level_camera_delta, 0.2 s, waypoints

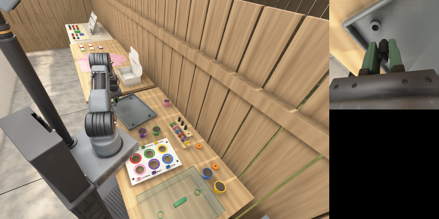R -337 815 983, 1 100 0, 90 -1 43, 19. Base. Camera 1691, 4 67 74, 100 -6 0

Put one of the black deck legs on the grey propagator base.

R478504511500500501495 B500500500
